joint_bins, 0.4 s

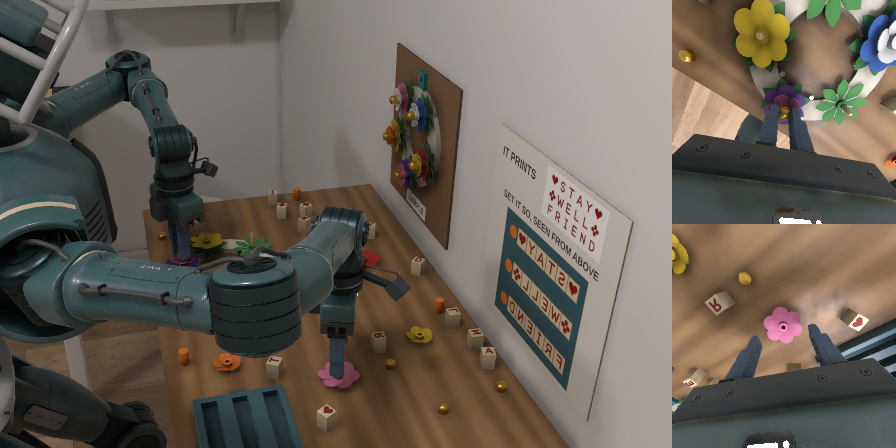R joints 113 56 -119 111 -81 76 -99, 425 -261 50, 0 1 -100, -51 -86 0, 66. L joints 98 42 -98 136 92 -84 108, 291 124 52, 0 0 -100, 26 -97 0, 15. Torso joints 268. Base. Camera 28 -1060 753, 39 79 -48, 90 -43 1

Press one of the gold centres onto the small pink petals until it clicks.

128 128 128 127 128 128 128 153 124 128 125 127 122 130 128 22 128 128 128 128
